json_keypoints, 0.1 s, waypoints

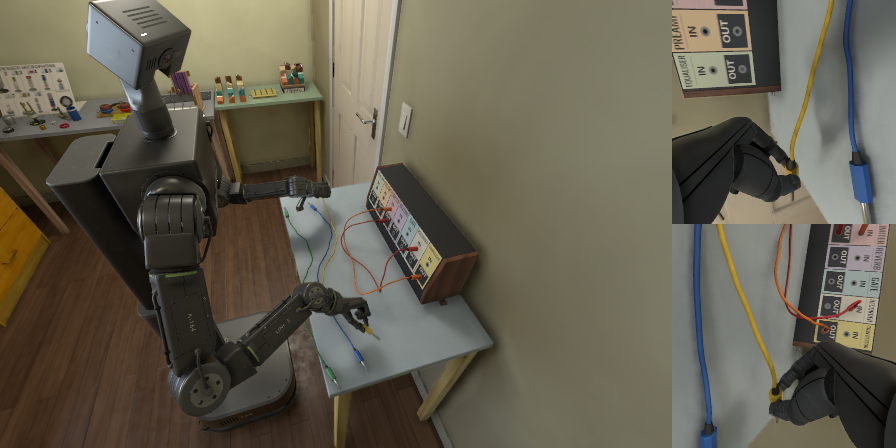R 442 -304 63, 36 -62 -70, 83 56 -6, 2, tips 10 28 105, 14 49 106, 5 37 55, -8 33 49, -18 34 44. L 483 313 59, 16 72 -68, -97 24 3, 3, tips 13 -29 105, 14 -50 106, 5 -38 53, -8 -34 48, -18 -34 44. Base. Camera 238 -688 851, 21 70 -68, 96 -29 1
{"right": {"points": [398.2, -229.6, 146.5, 432.7, -309.9, 63.5, 450.9, -297.6, 62.1], "thumb": [9.8, 28.2, 105.1], "index": [14.4, 48.9, 105.6], "middle": [5.2, 36.6, 55.0], "ring": [-7.9, 33.4, 49.3], "little": [-17.8, 33.8, 44.2]}, "left": {"points": [464.4, 226.1, 140.4, 472.4, 315.3, 59.7, 494.3, 309.8, 59.1], "thumb": [12.9, -28.8, 104.7], "index": [13.6, -50.1, 105.6], "middle": [5.4, -37.8, 53.2], "ring": [-7.8, -34.3, 47.9], "little": [-17.9, -33.8, 43.7]}, "base": [0.0, 0.0, 0.000]}

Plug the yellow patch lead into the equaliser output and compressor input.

{"right": {"points": [426.4, -219.5, 188.6, 469.3, -285.9, 97.8, 482.0, -270.7, 94.9], "thumb": [13.6, 45.4, 99.4], "index": [15.3, 34.0, 100.0], "middle": [5.2, 37.7, 52.7], "ring": [-8.0, 33.5, 49.2], "little": [-17.8, 34.7, 42.9]}, "left": {"points": [458.0, 216.8, 175.4, 495.4, 293.0, 90.0, 511.7, 281.4, 89.1], "thumb": [15.1, -42.9, 100.3], "index": [15.6, -36.2, 100.7], "middle": [5.3, -37.3, 53.7], "ring": [-7.9, -34.5, 47.5], "little": [-17.6, -33.4, 43.9]}, "base": [-0.1, 0.2, 0.000]}
